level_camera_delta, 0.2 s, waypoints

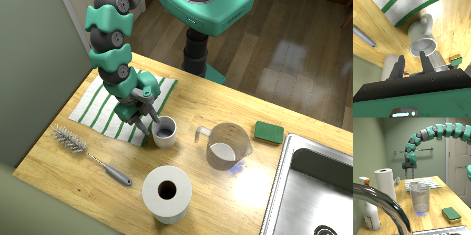R -74 653 308, 34 91 -25, 61 -1 80, 38. Camera 1699, 1 89 46, 100 -1 0

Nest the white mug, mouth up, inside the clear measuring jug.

R502506498
